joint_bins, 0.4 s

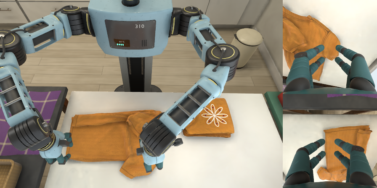R joints 107 37 -111 76 -72 86 34, 548 -230 107, -8 0 -100, -100 -1 8, 22, tips 19 -19 131, 19 19 131, -19 20 131, -19 -19 131. L joints 101 17 -102 64 -73 86 60, 564 78 115, -4 -6 -100, 97 25 -5, 27, tips 18 22 131, 19 -22 131, -19 -22 131, -19 22 131. Torso joints 594. Base. Camera 715 58 749, -54 -2 -84, -2 100 -1

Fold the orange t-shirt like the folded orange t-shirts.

115 123 126 121 122 115 124 51 128 128 128 128 128 128 128 127 128 128 128 128 112 101 125 87 121 116 114 60 128 128 128 128 128 128 128 128 128 128 127 128 128 128 128 128
